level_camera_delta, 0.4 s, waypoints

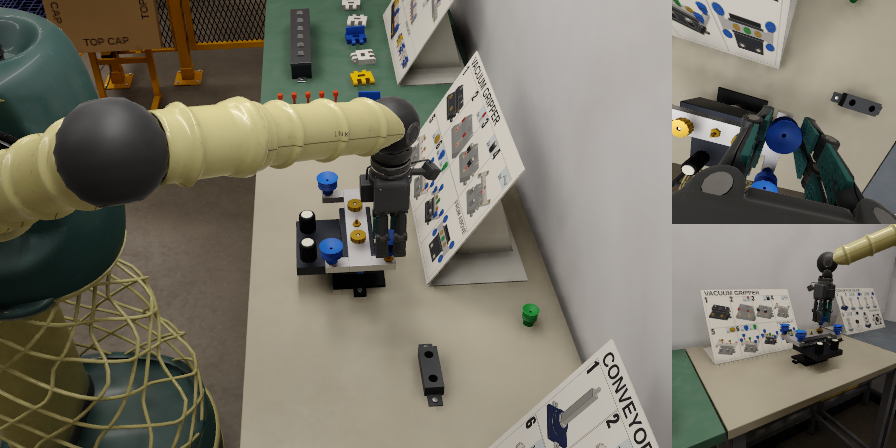R 65 858 964, 0 100 0, 4 0 -100, 38. Camera 1017, -2 65 76, 100 3 0

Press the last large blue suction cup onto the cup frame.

R499510500500500500490
